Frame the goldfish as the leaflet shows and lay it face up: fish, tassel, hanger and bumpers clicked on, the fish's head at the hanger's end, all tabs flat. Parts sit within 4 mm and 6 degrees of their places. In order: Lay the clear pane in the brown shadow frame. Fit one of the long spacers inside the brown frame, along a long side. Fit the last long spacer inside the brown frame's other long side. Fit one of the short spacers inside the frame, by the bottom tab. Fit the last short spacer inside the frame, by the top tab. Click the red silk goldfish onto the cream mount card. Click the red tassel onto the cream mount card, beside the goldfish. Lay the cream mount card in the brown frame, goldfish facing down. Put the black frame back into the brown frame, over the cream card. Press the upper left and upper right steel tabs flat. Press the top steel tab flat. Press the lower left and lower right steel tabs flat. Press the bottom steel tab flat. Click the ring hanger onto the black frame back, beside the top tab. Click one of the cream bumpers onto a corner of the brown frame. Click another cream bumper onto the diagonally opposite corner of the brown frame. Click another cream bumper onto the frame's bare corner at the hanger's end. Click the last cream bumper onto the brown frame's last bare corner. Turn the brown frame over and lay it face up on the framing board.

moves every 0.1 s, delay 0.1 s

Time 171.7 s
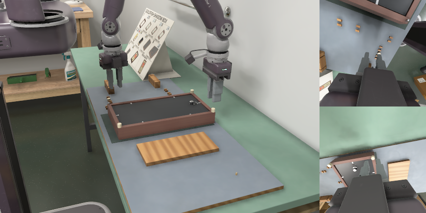C526 R546609484501600500533500406022e502502465 L454617528500600500408500462024e464492529

R499499500 L493500500500503500500
hold
hold
hold
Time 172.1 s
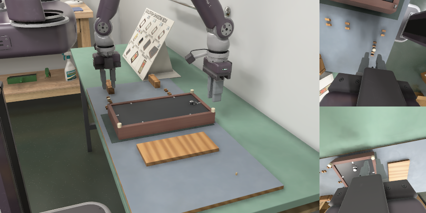C526 R547609484500600500533500406022e502501465 L452618528500600500406500467024e464492529

hold
L498513498e508515498
L497525497e512529497
L498527498
L499522499
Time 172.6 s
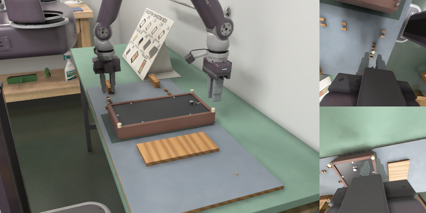C526 R547609484501600500533500406022e501502465 L451623528500600500406499467024e467498529

L499515500
L499508500
hold
hold
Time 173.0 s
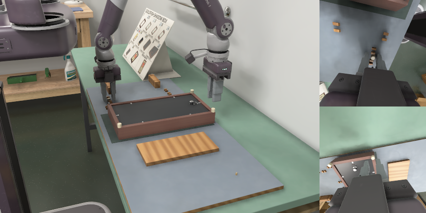C526 R546609484500600500533500406022e501502465 L451630528500600500406500467024e468506529

L499499500500500500488
hold
hold
L498500499500500500497
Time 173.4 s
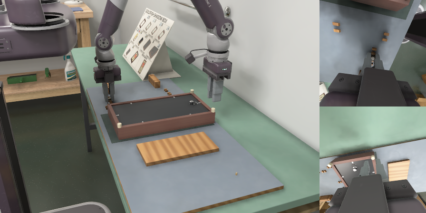C526 R547609484500600500533500406022e501502465 L451630528500600500406500467013e468506529

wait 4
L498499500
L498496500
L498493500
L498492499
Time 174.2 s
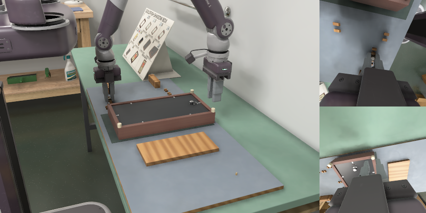C526 R547610484500600500533500406022e501502465 L451630528500600500406500467012e468505529

L498490499500500500494
L500489500500500500494
L500489500500500500494
hold
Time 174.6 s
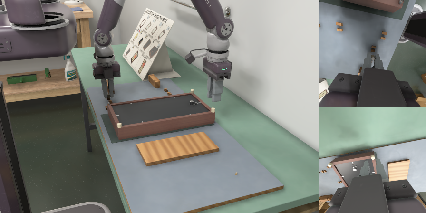C526 R546609484500600500533500406022e501502465 L451625528500600500406500467012e467500528

L499498500
hold
hold
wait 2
L502494489500484500500
